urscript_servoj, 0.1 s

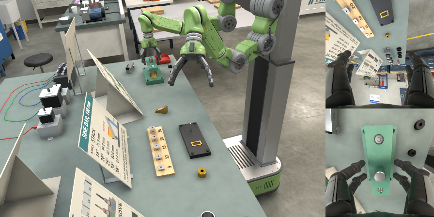R joints 7 -2 79 34 123 144 -59, 542 -257 111, 0 0 -100, -100 10 0, 65, tips 19 -41 147, 18 41 146, -18 41 147, -18 -41 146. L joints 14 7 55 84 89 149 56, 535 436 285, 30 57 -77, -88 47 0, 126, tips 18 74 147, 18 -74 147, -18 -74 147, -18 74 147. Torso joints 753. Base. Camera 830 1262 737, -18 -82 -54, -96 26 -8
servoj([0.1293, -0.0381, 1.3803, 0.5933, 2.1468, 2.5146, -1.0259]) # right
rq_move(123) # right
set_thumb([0.019, -0.041, 0.147]) # right
set_index([0.018, 0.041, 0.146]) # right
set_middle([-0.018, 0.041, 0.147]) # right
set_ring([-0.018, -0.041, 0.146]) # right
servoj([0.2501, 0.1238, 0.9636, 1.4596, 1.5447, 2.5923, 0.9828]) # left
rq_move(0) # left
set_thumb([0.018, 0.074, 0.147]) # left
set_index([0.018, -0.074, 0.147]) # left
set_middle([-0.018, -0.074, 0.147]) # left
set_ring([-0.018, 0.074, 0.147]) # left
set_torso([0.753])
set_base([0.000, 0.000, 0.0000])

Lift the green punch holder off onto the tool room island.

servoj([0.1283, -0.0462, 1.3558, 0.6188, 2.1650, 2.4910, -1.0058]) # right
rq_move(122) # right
